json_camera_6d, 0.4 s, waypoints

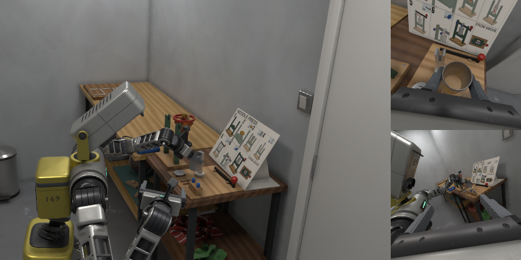R -99 183 1330, 0 -28 96, 98 21 6, 110. L 6 132 1961, 63 50 59, 49 33 -81, 56. Base. Camera 1746, 7 -94 -34
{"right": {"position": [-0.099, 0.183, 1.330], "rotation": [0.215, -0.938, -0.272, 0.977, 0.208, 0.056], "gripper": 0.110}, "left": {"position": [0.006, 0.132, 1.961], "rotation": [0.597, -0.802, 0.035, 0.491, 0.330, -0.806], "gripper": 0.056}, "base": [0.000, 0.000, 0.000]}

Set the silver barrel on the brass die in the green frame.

{"right": {"position": [-0.099, 0.183, 1.330], "rotation": [0.215, -0.938, -0.272, 0.977, 0.208, 0.055], "gripper": 0.110}, "left": {"position": [-0.121, 0.046, 2.015], "rotation": [0.617, -0.787, 0.007, 0.448, 0.344, -0.825], "gripper": 0.045}, "base": [0.000, 0.000, 0.000]}
